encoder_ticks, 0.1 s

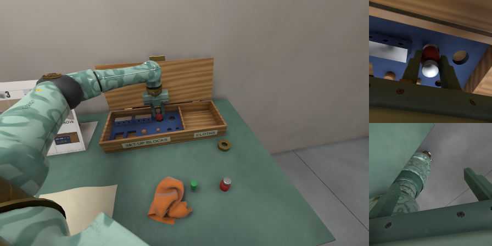R joints 140 74 -102 139 161 -123 110, 298 -285 1107, 0 0 -100, 0 -100 0, 110. L joints 94 50 -92 73 120 -101 90, 568 379 924, 0 -1 -100, 60 -80 0, 31. Torso joints 306. Base. Head 26 43. Camera 154 36 1347, 66 32 -68, 43 -90 0
3640,2890,885,3635,3885,644,3294,110,3116,2622,996,2879,3419,904,3077,31,306,0,0,2048,2340,2537

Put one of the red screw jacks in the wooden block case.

3640,2891,885,3635,3885,644,3294,110,3117,2623,996,2883,3419,904,3079,0,306,0,0,2048,2339,2537
